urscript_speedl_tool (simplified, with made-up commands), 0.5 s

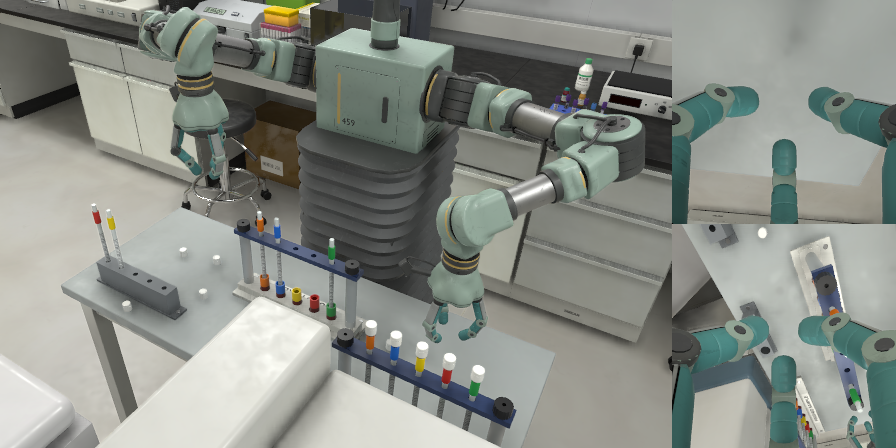R -231 506 912, 1 100 1, 99 -1 16, 24, tips 0 -20 146, 17 10 146, -17 10 146. L 211 732 727, 0 100 0, -13 0 99, 38, tips 0 27 146, 23 -14 147, -24 -13 146. Base. Camera 831, 1 57 82, 100 -1 0

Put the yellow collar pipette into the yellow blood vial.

right: speedl(in_tool([0.065, -0.214, 0.078, 0.00, -0.02, 0.00]), a=5)
right: rq_move(212)
right: set_thumb([0.000, 0.000, 0.000])
right: set_index([0.000, 0.000, 0.000])
right: set_middle([0.000, 0.000, 0.000])
left: speedl(in_tool([0.000, 0.000, 0.000, 0.00, 0.00, 0.00]), a=5)
left: rq_move(186)
left: set_thumb([0.000, 0.000, 0.000])
left: set_index([0.000, 0.000, 0.000])
left: set_middle([0.000, 0.000, 0.000])
set_base([0.000, 0.000, 0.000])
